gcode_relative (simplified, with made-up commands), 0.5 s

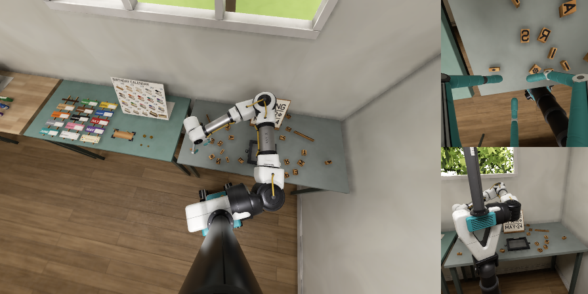R 438 36 151, -1 0 -100, -89 -45 1, 57, tips 0 -35 180, 30 17 180, -30 17 180. Base. Camera 34 -18 1114, 35 -8 -93, -24 -97 0

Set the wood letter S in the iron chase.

G91 G1 X60.2 Y-57.0 Z-78.0 A0.1 B0.0 C21.6 S57.0
